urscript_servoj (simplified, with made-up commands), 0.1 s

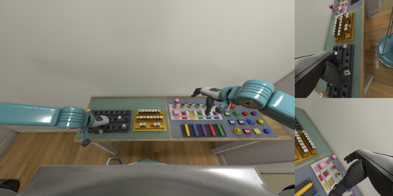R joints 27 71 -34 134 48 -66 39, 399 -272 202, 0 0 -100, 96 30 0, 96, tips 15 -12 123, 21 106 124, 4 106 125. L joints 90 62 -127 136 39 -60 47, 295 252 99, -17 35 -92, -73 59 36, 4, tips 16 -32 124, 17 -57 125, 6 -45 62. Torso joints 396. Base. Head 0 53. Camera 115 0 625, 61 0 -80, 0 -100 0
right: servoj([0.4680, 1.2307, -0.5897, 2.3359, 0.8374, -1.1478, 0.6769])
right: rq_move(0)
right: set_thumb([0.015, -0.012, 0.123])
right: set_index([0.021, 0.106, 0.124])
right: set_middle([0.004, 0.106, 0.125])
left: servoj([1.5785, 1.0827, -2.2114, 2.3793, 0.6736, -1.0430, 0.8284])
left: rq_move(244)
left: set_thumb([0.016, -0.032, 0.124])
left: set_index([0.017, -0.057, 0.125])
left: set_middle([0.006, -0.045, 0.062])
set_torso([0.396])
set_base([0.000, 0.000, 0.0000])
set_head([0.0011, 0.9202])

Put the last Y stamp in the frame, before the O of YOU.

right: servoj([0.4675, 1.2288, -0.5911, 2.3343, 0.8357, -1.1483, 0.6762])
left: servoj([1.5890, 1.1529, -2.1467, 2.2896, 0.9504, -0.8803, 0.4882])
left: rq_move(255)
left: set_thumb([0.018, -0.048, 0.119])
left: set_index([0.019, -0.042, 0.119])
